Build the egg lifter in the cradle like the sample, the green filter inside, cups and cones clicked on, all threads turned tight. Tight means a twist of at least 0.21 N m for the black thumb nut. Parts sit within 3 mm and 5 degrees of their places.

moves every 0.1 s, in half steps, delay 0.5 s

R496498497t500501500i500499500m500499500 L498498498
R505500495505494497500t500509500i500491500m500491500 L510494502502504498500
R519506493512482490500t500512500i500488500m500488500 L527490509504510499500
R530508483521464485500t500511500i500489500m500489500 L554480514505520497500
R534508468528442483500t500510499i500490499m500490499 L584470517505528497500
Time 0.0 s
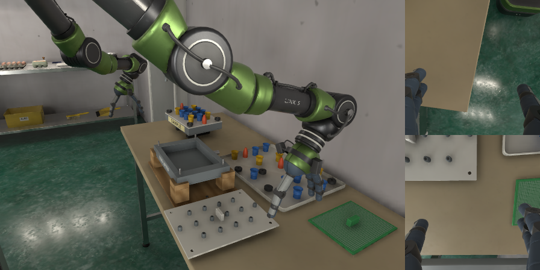C523 R556600384499600500587500550126t500425646i512574647m488574647e496514362 L408600559500600500413500450126t500575645i512426647m488426647e396524488

R533504451530424481500t500511500i500489500m500489500 L610458512504536499500
R529498438526412478500t500511500i500489500m500489500 L630446503502542500500
R522492425518406479500t500512500i500488500m500488500 L640440491498544502500
R512486413510402479500t500511500i500489500m500489500 L642438481498544502500
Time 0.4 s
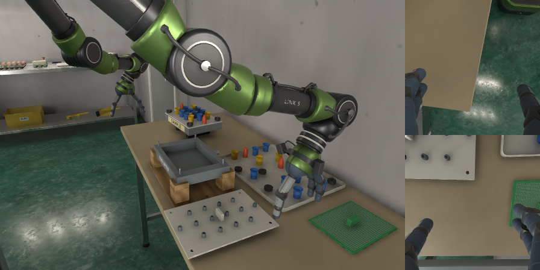C523 R559601383503600505582494557109t500436646i512562647m488562647e495516361 L412599560501600501411501454126t500575645i512426647m488426647e397523488

R500478400499400482500t500511500i500489500m500489500 L643436475498544502500
R488474388488398486500t500511500i500488500m500488500 L641436471498544502500
R477466378478402488500t500512500i500488500m500488500 L636438468498544502500
R469462370469406492500t500512500i500488500m500488500 L626442464500540502500
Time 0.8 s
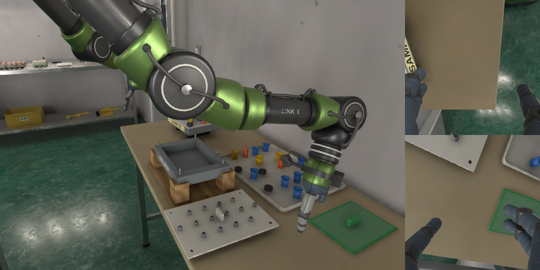C523 R564601375507597524548476584084t500449646i512550647m488550647e487524353 L432592562501600502403502475126t500575645i512426647m488426647e407518490

R469462381466420496500t500512500i500488500m500488500 L606450466500534500500
R472466399470438499500t500502500i500498500m500498500 L581460470500526500500
R480476431478460500500t500513496i500489497m500489497 L551472479500518500500
R486486463t500505500i500495500m500495500
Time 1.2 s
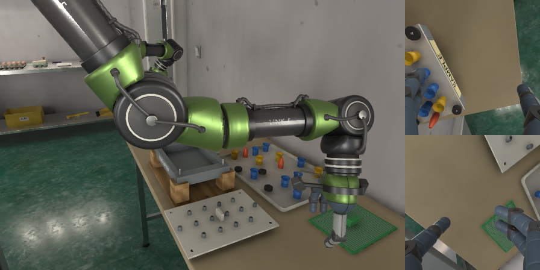C523 R564597356501598522487478597053t500464646i512534647m488534647e477532346 L458581558500600500400500502126t500575645i512426647m488426647e420510490

Rt500515495i500489497m500489497
Rt500525489i500480493m500480493 L500498498
Rt500505499i500495499m500495499
Rt500490505i500506503m500506503
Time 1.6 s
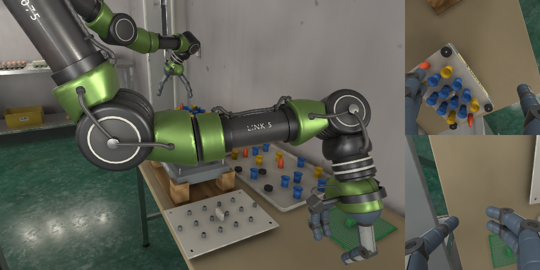C523 R560592340497600507455493589032t500475644i512525646m488525646e467537341 L471575553499600500401499516126t500575645i512426647m488426647e429505489

hold
R498498498t500489504
R496498497 L494496497
L493496495
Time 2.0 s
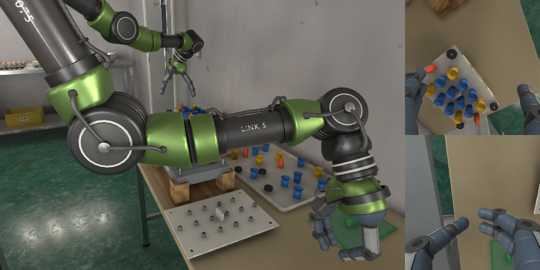C523 R559592339497600505453494588000t500493638i512510642m488510642e466538341 L472575553499600500402499517126t500575645i512426647m488426647e430505488

Ri500501500m500501500
hold
L496496497
hold
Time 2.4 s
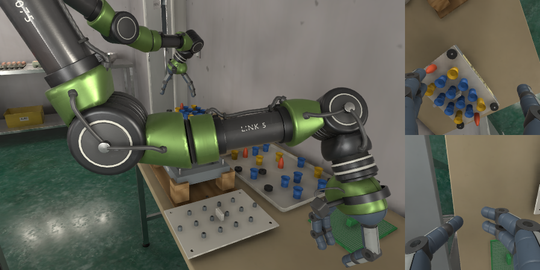C523 R559591339497600505453494588028t500477646i512522647m488522647e466538341 L472574553500600500402499517126t500575645i512426647m488426647e430505488

hold
hold
B503502500
B510504500
B518508500
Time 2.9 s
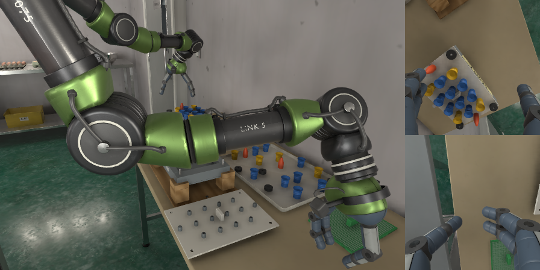C523 R559592339497600505453494588029t500476646i512522647m488522647e466538341 L471574553499600500402499517126t500575645i512426647m488426647e429506488

B525511500
B532514500
B538517500
B543519500
B546521499
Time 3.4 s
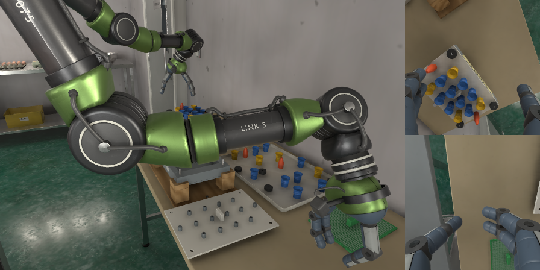C523 R560591340498600505453494588029t500476646i512522647m488522647e469538345 L472573554500600501402500517126t500575645i512426647m488426647e432505491

B549522499
B550523500
B551522500
B550522500
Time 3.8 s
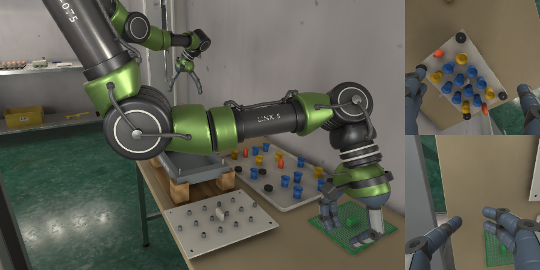C523 R571592354497600505453494588029t500476646i512522647m488522647e479538359 L483574568499600500402499517126t500575645i512426647m488426647e442505505

B548521500
B545520500
B541518500
B535516500
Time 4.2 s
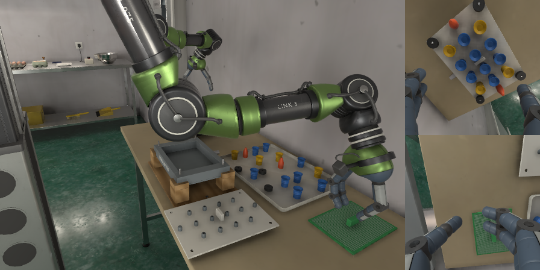C523 R584592373497600505453494588029t500476646i512522647m488522647e493538378 L496574587499600500402499518126t500575645i512426647m488426647e456506524

B529513500
B523510500
B516507500
B508504500
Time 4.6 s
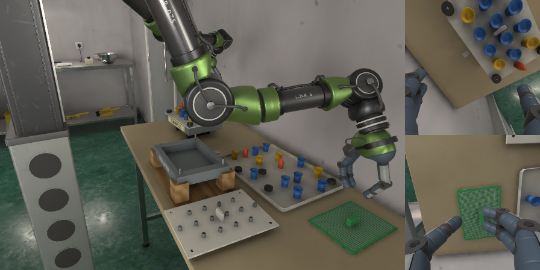C523 R599592393497600505453494588029t500476646i512522647m488522647e505538395 L511575607499600500402499518126t500575645i512426647m488426647e469506542

hold
hold
hold
hold
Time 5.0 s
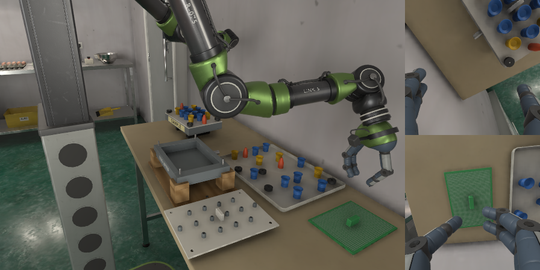C523 R605591402497600505453494588029t500476646i512522647m488522647e512538404 L517575616499600500402499518126t500575645i512426647m488426647e475506551

hold
hold
hold
hold
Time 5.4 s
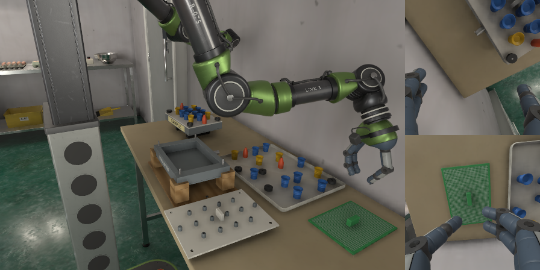C523 R605591402497600505453494588029t500476646i512522647m488522647e512538405 L518574617500600500402500518126t500575645i512426647m488426647e476506551

hold
hold
hold
hold
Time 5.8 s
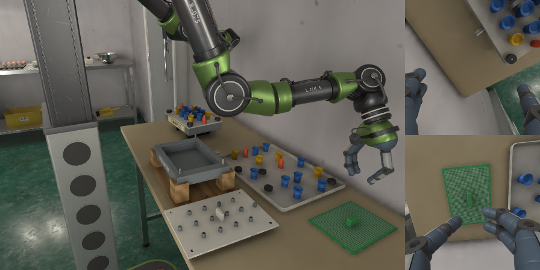C523 R606592403497600505453494588029t500476646i512522647m488522647e513538405 L518574617499600500402499518126t500575645i512426647m488426647e476506552

hold
R504514499
R509534496
R509564496500498500500
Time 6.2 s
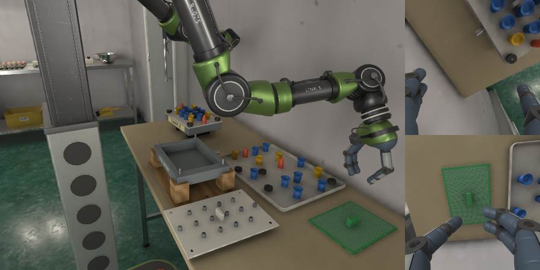C523 R606591402497600505453494588029t500476646i512522647m488522647e513538405 L518574617500600500402499518126t500575645i512426647m488426647e476506552

R509588496
R505604497
R502606498
R500590500
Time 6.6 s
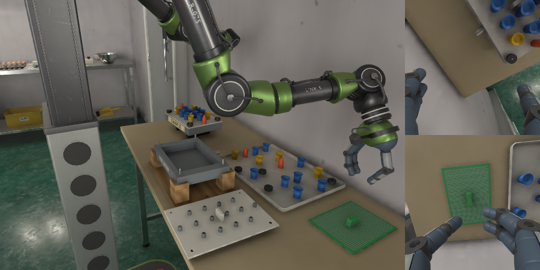C523 R606593402497600505453494588029t500476646i512522647m488522647e513537405 L518574617499600500402499518126t500575645i512426647m488426647e476506552

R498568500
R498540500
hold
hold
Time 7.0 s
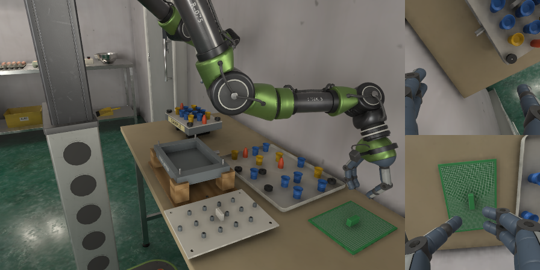C523 R608607402497600505453494588029t500476646i512522647m488522647e516536405 L518574617499600500402499518126t500575645i512426647m488426647e476506552

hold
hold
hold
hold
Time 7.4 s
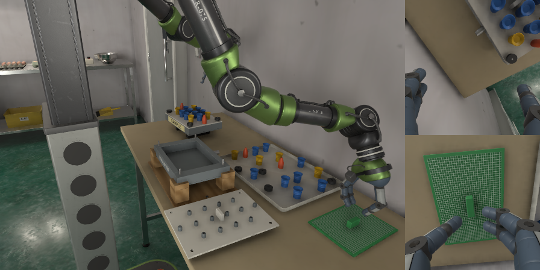C523 R608618402497600505453494588029t500476646i512522647m488522647e519535405 L518574617499600500402499518126t500575645i512426647m488426647e476506552

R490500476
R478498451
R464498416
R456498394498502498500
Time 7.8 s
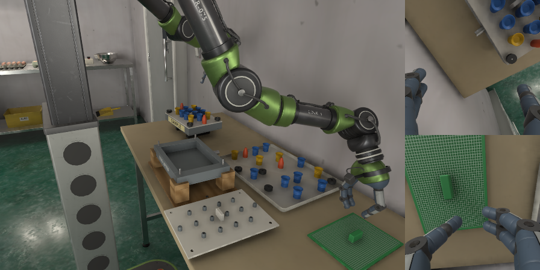C523 R608618402497600505453494588029t500476646i512522647m488522647e519535405 L518574617499600500402499518126t500575645i512426647m488426647e476506552

R456500396
R463500414
R477498445
R487498471
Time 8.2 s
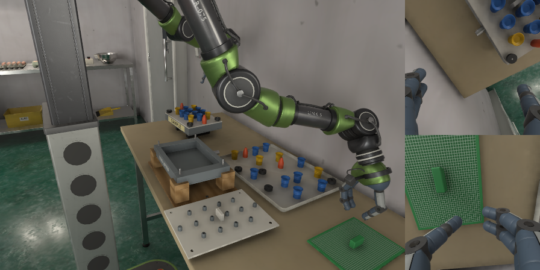C523 R606618398497600505453494588029t500476646i512522647m488522647e516537403 L518574617499600500402499518126t500575645i512426647m488426647e476506552

hold
hold
hold
hold
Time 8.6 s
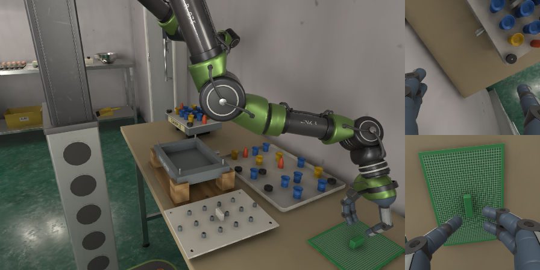C523 R600618381498600505453495588029t500476646i512522647m488522647e509539399 L518574617500600500402499518126t500575645i512426647m488426647e476506552

R502506511
R504516521500498502500
R506530523
R505540517
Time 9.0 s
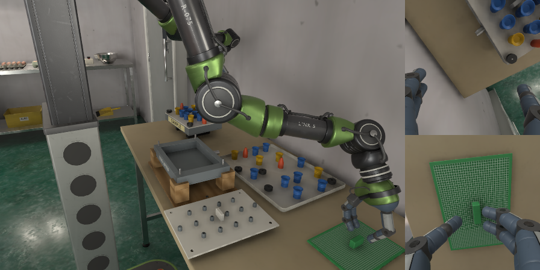C523 R599618380498600504453495588029t500476646i512522647m488522647e508539399 L518574617499600500402499518126t500575645i512426647m488426647e476506552

R502546511
R499544504
R498528502
R496514499
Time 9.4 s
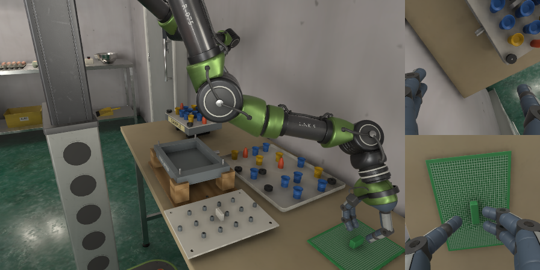C523 R600621382497600504453495588029t500476646i512522647m488522647e510539399 L518574617499600500402499518126t500575645i512426647m488426647e476506552

hold
hold
hold
Rt500505500i500495500m500495500
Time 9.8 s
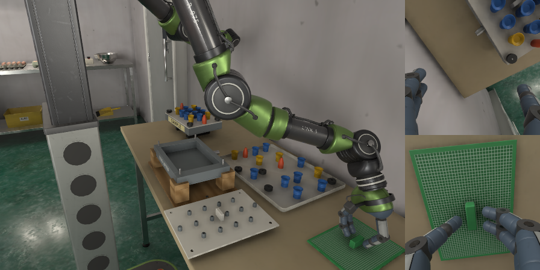C523 R601628384497600504453495588029t500476646i512522647m488522647e514537400 L518574617499600500402499518126t500575645i512426647m488426647e476506552

Rt500506500
Rt500506500i500495500m500495500
Rt500506500i500495500m500495500
Rt500506500i500495500m500495500
Rt500506500i500495500m500495500
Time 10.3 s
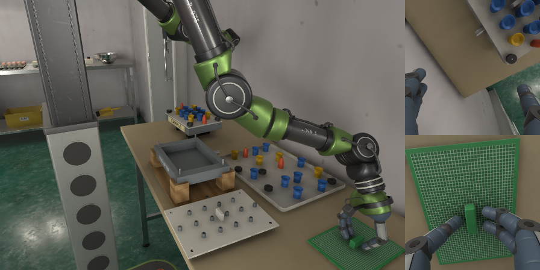C523 R600628384497600504453495588028t500477646i512522647m488522647e514537400 L518574617499600500402499518126t500575645i512426647m488426647e476506552

Rt500506500i500495500m500495500
Rt500505498i500497499m500497499
R498500500t500512494i500491496m500491496
R498496500t500519490i500485493m500485493
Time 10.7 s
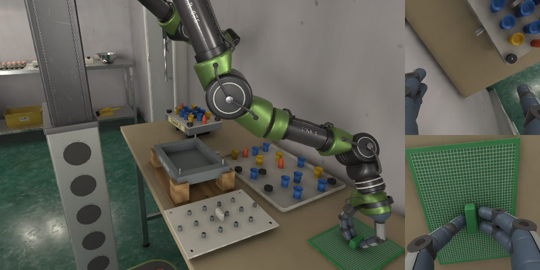C523 R600628384497600504453495588013t500485646i512515647m488515647e514537400 L518574617499600500402499518126t500575645i512426647m488426647e476506552

R498476498t500521488i500483492m500483492
R498446500
R489406504500496500500t500520490m500483493
R479374513500492500500i500483493
R456358531502484500500
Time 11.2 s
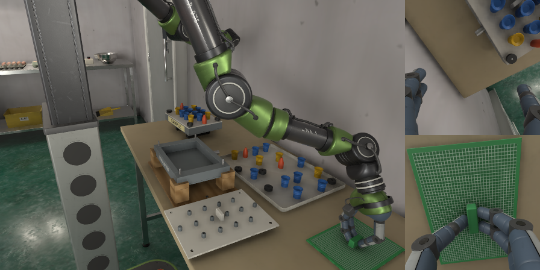C523 R600628384497600504453495588009t500487646i512514647m488514647e514537400 L518574617499600500402499518126t500575645i512426647m488426647e476506552

R432362551502474500500
R401386574502464500500
R380418590500456500500
R366450602500450500500
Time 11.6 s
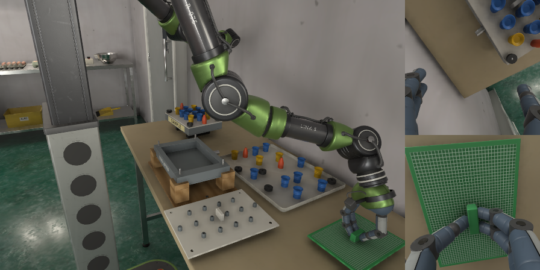C523 R600616384497600504451495587008t500488645i512513646m488513646e508540400 L518574617499600500402499518126t500575645i512426647m488426647e476506552

R361474607500446500500
R356490608502444500500
R356496610502444502500
R356500610502444502500
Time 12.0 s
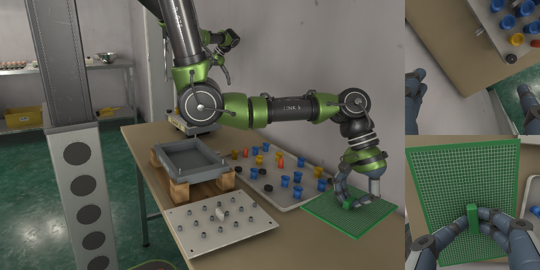C523 R586597394497600504437495578008t500488645i512513646m488513646e490544402 L518574617499600500402499518126t500575645i512426647m488426647e476506552

R356500610502444500500
R354502608502444500500
R354502608502444500500
R356502608502444502500
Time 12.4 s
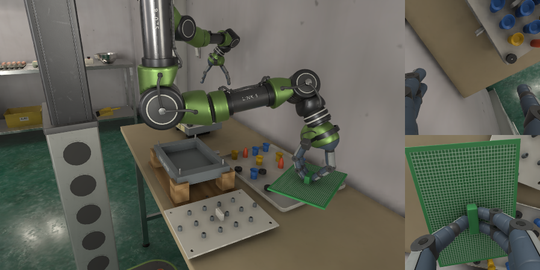C523 R564594412496600502417496555008t500488645i512513646m488513647e467544398 L518574617499600500402499518126t500575645i512426647m488426647e476506552

R356500610502444502500
R356500610502444502500
R354502610502444502500
R354502610502444502500
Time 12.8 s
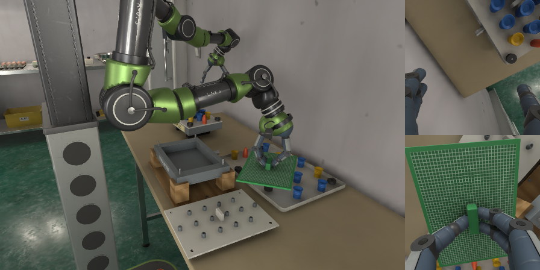C523 R541594430496600501404496527008t500488645i512513646m488513647e454540385 L518574617500600500402499518126t500575645i512426647m488426647e476505552

R354502608502444502500t500519491i500483492m500482492
R361510605502448502500
R371520596502452502500
R402536572502464502500
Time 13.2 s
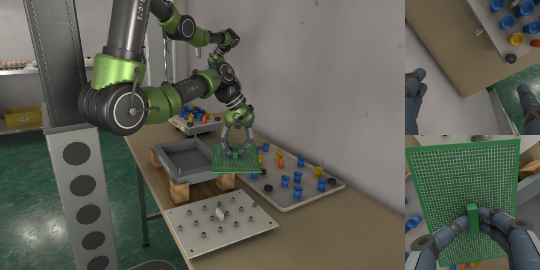C523 R518594447496600499400496497008t500488645i512513647m488514647e462538371 L518574617499600500402499518126t500575645i512426647m488426647e476505552

R435546545502476502500
R468540521
hold
hold
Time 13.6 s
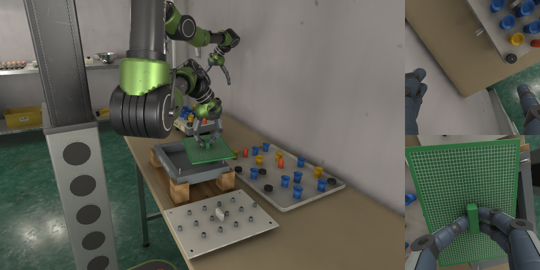C523 R496595464496600498405496468008t500488645i512513646m488513646e477540373 L518574617499600500402499518126t500575645i512426647m488426647e476505552

hold
hold
hold
R499512496499500504500
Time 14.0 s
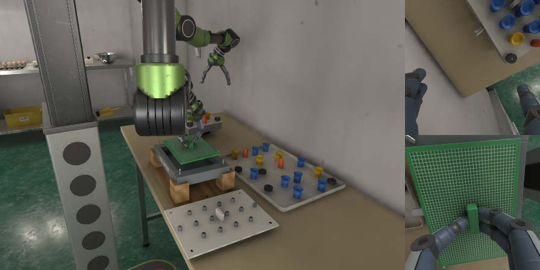C523 R488601470496600498409495458008t500488645i512513646m488513646e479541377 L518574617500600500402499518126t500575645i512426647m488426647e476505552

R499526492497500506500
R499540492497500506500
R499546494
R499546496
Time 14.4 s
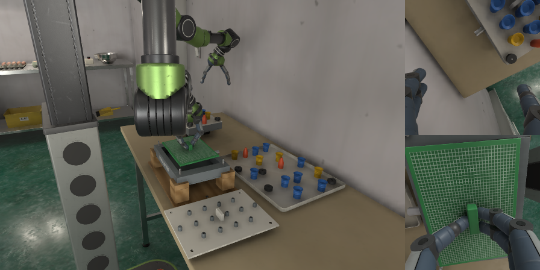C523 R488601470495600498409495458008t500488645i512513646m488513646e479541377 L518574617500600500402499518126t500575645i512426647m488426647e476505552

R498542498
R498532498
R498524498
R498514498
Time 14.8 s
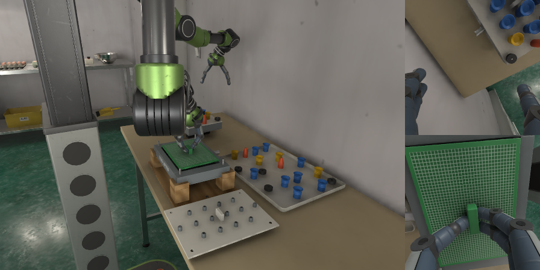C523 R488607469492600496410492458008t500488645i512513646m488513646e479541378 L518574617500600500402499518126t500575645i512426647m488426647e476505552

hold
hold
hold
R498502498500502500500t500509497i500491497m500491497
